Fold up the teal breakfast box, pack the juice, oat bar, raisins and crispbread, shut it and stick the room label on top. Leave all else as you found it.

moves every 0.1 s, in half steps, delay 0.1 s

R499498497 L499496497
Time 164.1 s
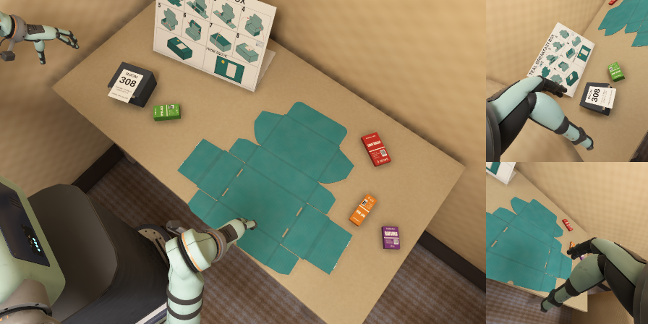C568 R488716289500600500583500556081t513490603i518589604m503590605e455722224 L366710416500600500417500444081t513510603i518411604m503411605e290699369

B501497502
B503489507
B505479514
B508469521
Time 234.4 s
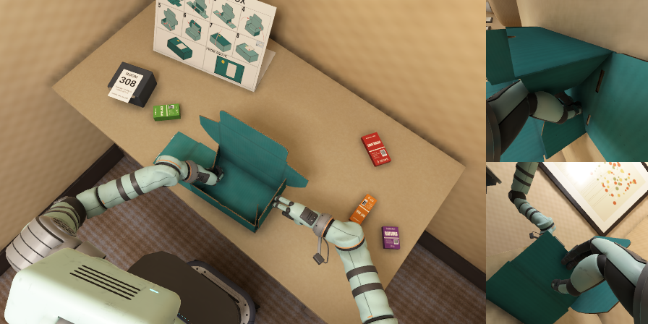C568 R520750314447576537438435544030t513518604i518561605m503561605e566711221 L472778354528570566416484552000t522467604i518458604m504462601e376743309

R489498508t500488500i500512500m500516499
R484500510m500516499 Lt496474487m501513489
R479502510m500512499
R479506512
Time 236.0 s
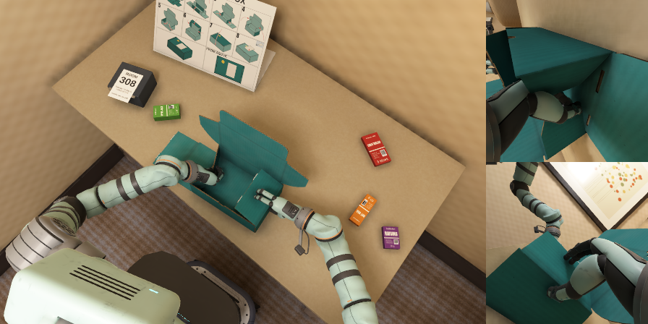C568 R510761321447576537438435544056t513506604i518573605m503574605e559719229 L472778354527570566416484552000t522467604i517458604m504462601e376743309

R494506504490500484500m500496500 L500504500496500503500
R495506502488500483500 L500504500495498502500
R496504503490500488500 L500502500494498504500
R497502501
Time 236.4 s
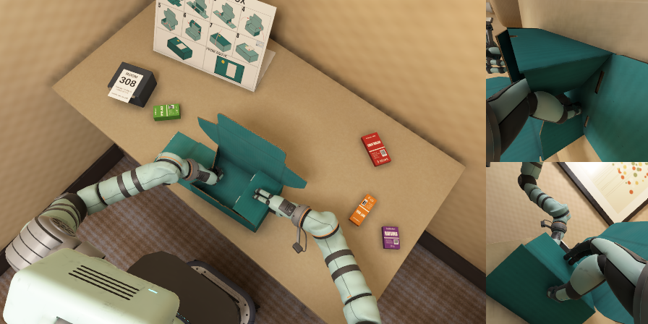C568 R509763322454583532432444547055t513505604i518573605m503573605e561715232 L472779353526574562417484553000t522467604i517459604m504463601e376742311

R498500499499500497500 L502500501
Rt500501501m500498500
hold
hold
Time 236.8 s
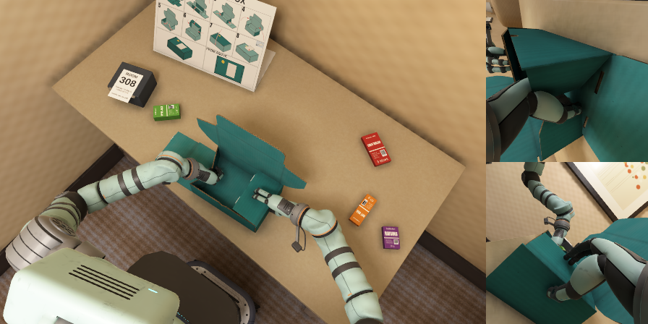C568 R509763322456585531431447549055t513505605i518573605m503572605e561713233 L472779353525575561417484554000t522467604i517459604m504463600e377742312

R501498498m500499500
R502500496t500499500i500499500m500498500
R504500497t500504500i500496500
R504498496t500506500i500495500
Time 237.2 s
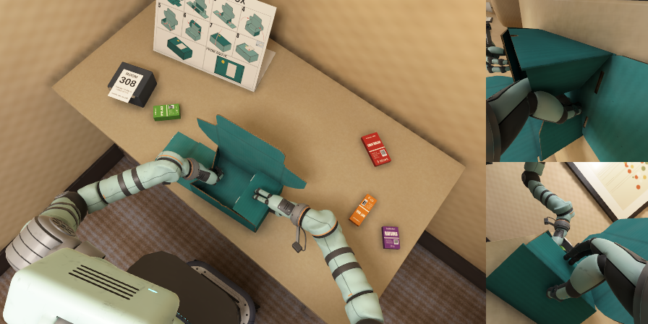C568 R509763322456585531431447549055t513505605i518573605m503573605e561713233 L472779353525575561417484554000t522467604i517459604m504463600e377742312

Rt500507500i500495500
Rt500498500i500503500m501500500
R500500500t500496499i500504500m500501500
Rt500495499i500505500
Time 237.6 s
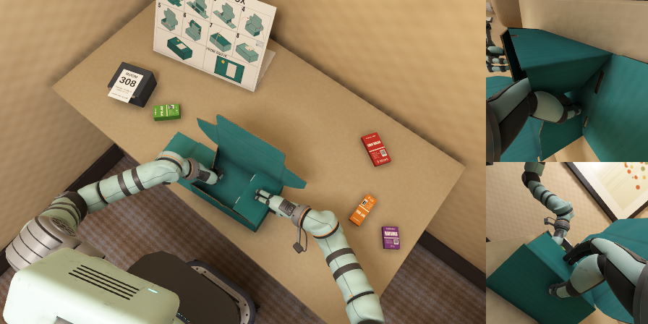C568 R510763321456585531431447549051t513508605i518571605m504573605e562713232 L472779353525575561417484554000t522467604i517459604m504463600e377742312

Rt500498500i500502500
hold
Ri500499500 L502500501497498501500
L502498501495498502500
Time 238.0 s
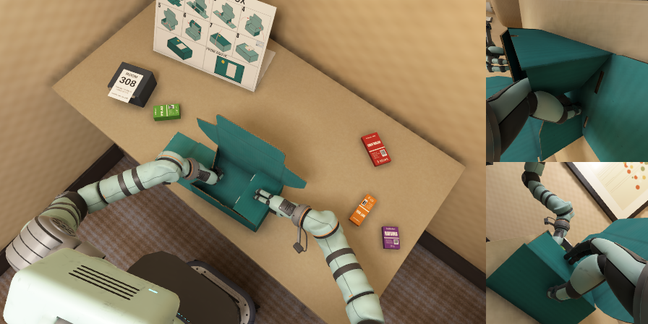C568 R510763321456584531431446549056t513505605i518574605m503574605e562713233 L472779353525575561417484554000t522467604i517459604m504463600e377742312

Rm500499500 L500496500494498504500
L500494500
L500496500497498501500
hold
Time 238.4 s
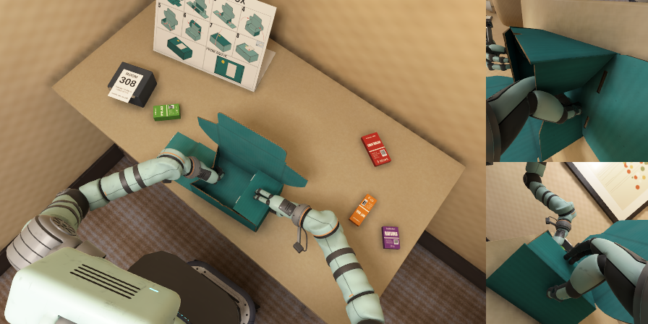C568 R510763321456584531431446549056t513505605i518573605m503574605e562713233 L472779353523578559417484554000t522467604i517459604m504463600e378741314

hold
Rm501498500
R501494498503498504500
R505484498506496510500 L498498499503500499500
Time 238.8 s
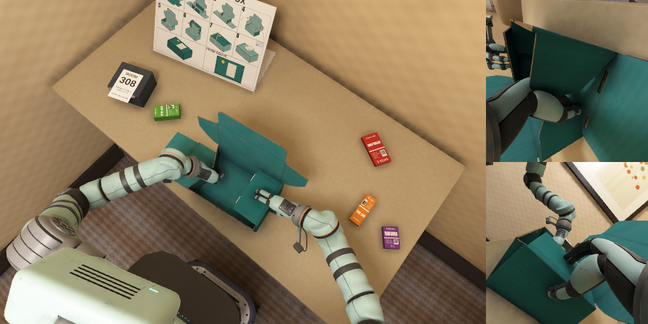C568 R510763321456584531431446548056t513505605i518573605m503574605e562713233 L472779353523578558417484554000t522467604i517459604m504463600e378741314

R506478496507496512500 L498498499504500497500m501512490
R507478495507498512500m500498500 L498500499
R510480494506500510500 L498500499502498496500
R512482490505500507500
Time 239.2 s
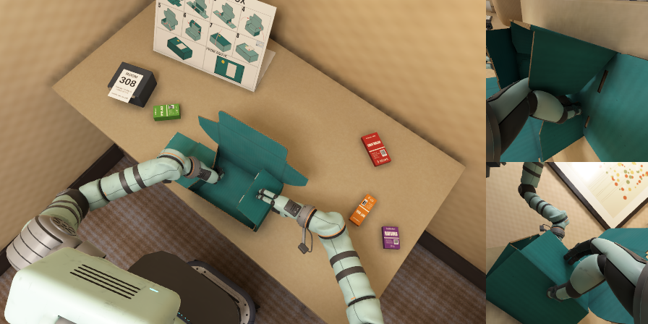C568 R512759321448578535435438544055t513505605i518573605m504572605e561715230 L472778354523577559417484554000t522467604i517459604m504463600e378741313

R508486493m499500500
R502492496m499501500
hold
hold
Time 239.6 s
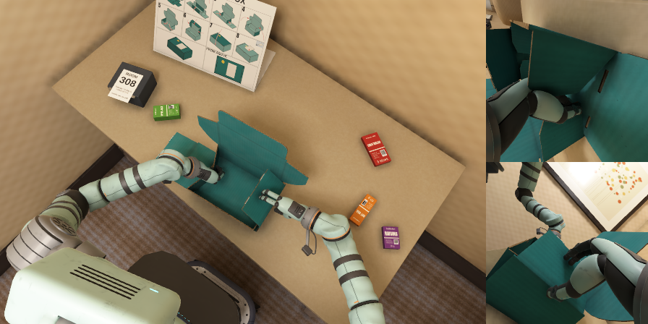C568 R514757320446576536437435542055t513505605i518573605m503572605e562716228 L472778354523577560417484553000t522467604i517459604m504463600e377741313

Rm500501500
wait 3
Lm501512492
R499498497
hold
hold
L496500498504500497500
L496500498507500495500
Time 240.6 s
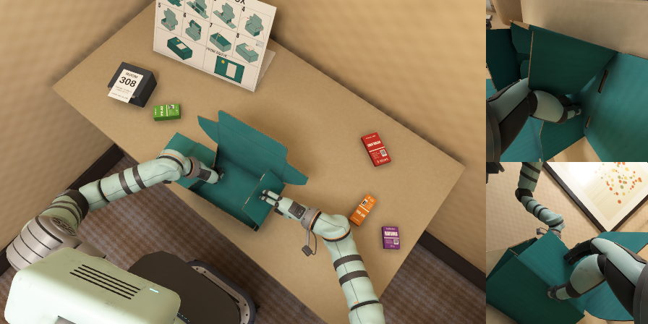C568 R514757319446576536437435542055t513505605i518573605m503573605e562716228 L472778354524576560417484553000t522467604i517459604m504463601e377741313

L496502498510500494500
R496498500 L496502498510500494500
R491502505
R487506509500498500500 L496504498
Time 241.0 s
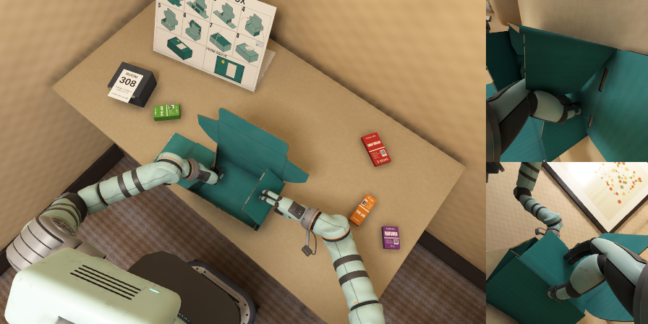C568 R513757320446576536437435542055t513505605i518573605m503573605e562716228 L472778354525573564417483553000t522467604i517458604m504463601e377742311

R486512511
R487514509i499499500
R488514505
R494512504
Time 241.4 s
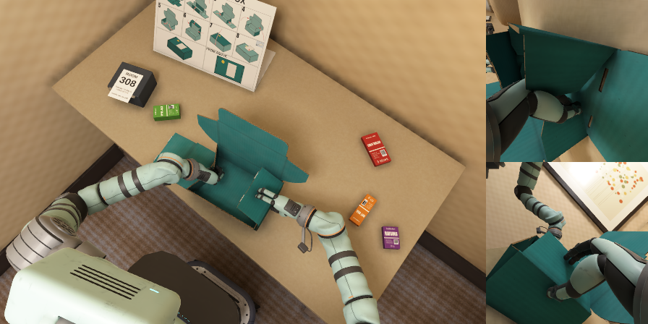C568 R511760322445576535437435542055t513505605i517573605m503574605e559718231 L472778354525573563417483553000t522467604i517458604m504463601e377742311

R496508503i501500500
hold
R498498499
Rm500498501
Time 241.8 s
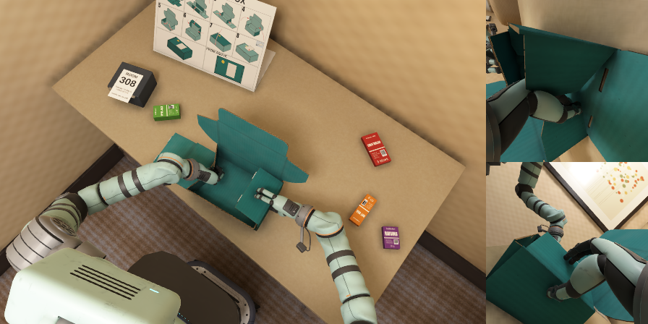C568 R510762322446576536437435542056t513505605i518573605m503574605e558719232 L472778354525573563417483552000t522467604i517458604m504463601e377742311

R497498501499500497500
R495502506492498485500 L496504498498500499500
R490508511482496473500m500497500 L496504498495500502500
R487518509476498463500 L497504501495500502500
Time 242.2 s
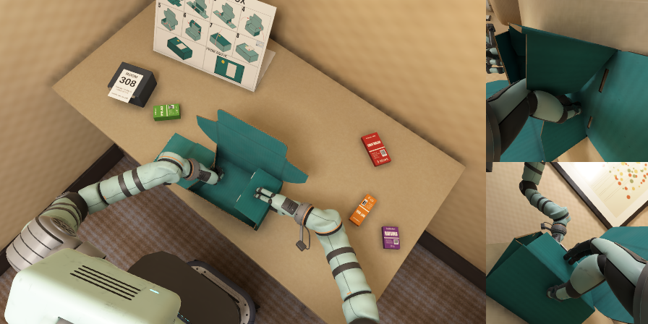C568 R510763323451581531431442544056t513505605i518573605m503574606e559717233 L472778353524575562417483553000t522467604i517458604m504464601e377742312

R485524508472500457500 L497502501496500500500
R488526505474500458500
R491522505477500462500 L497502501498500499500
R496512503486500475500t500501499
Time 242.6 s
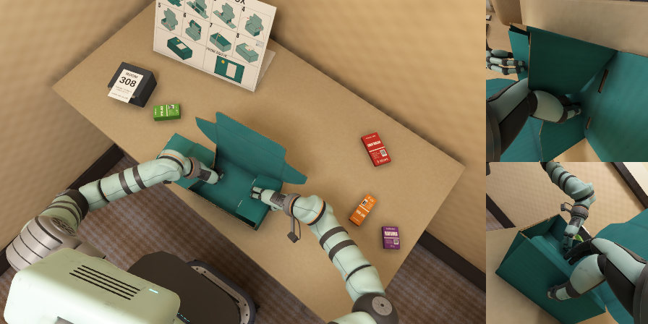C568 R508769324478596514419474552055t513505605i518573605m503573605e561702245 L472779353523577560417483554000t522467604i517458604m504464601e377741313

hold
R498498499
Rm500499500
R498502499t500504501i499497500
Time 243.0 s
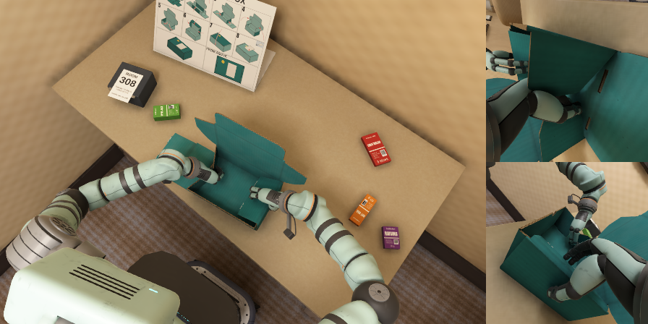C568 R508770324485598510417482553055t513505604i518573605m503573606e560696251 L472779353523577559417483554000t522467604i517458604m504464600e378741314

R494512499498498499500t500507501i499495500
R490524502498496499500t500502500i499500500
R493524501498496495500t500509500i500497500m500497500
R496518500494498490500
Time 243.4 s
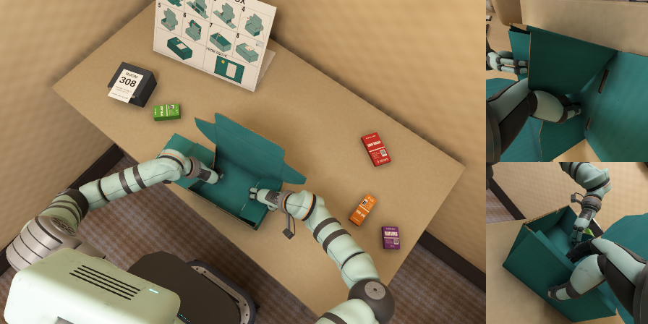C568 R508773324485599509416483551054t512505604i517572605m503572605e559698252 L472779353523577559417483554000t522467604i517458604m504464600e378741314

R496514500493500488500t501510500
R498512499493500488500t501511500i500496500 Lt494475488i499514492m501510492
R499510497494500490500
R502510496495500491500t501512499i500495500m500497500
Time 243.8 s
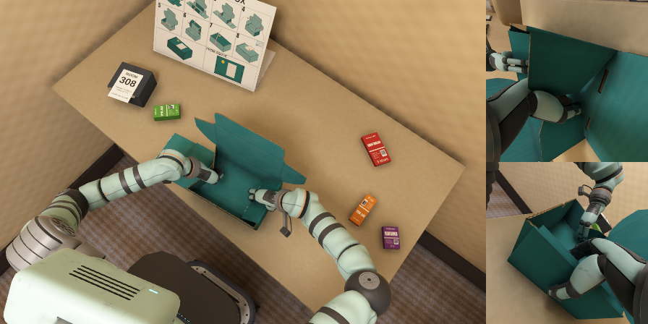C568 R508775324494600504415492552050t513508605i517570605m503571605e557695256 L472779353523577559417483554000t522467604i518458604m504464600e378741314

R502510496 Li498512494
R504508496
R505508494498500499500
R505508494i500493500m500496499 Li499513493
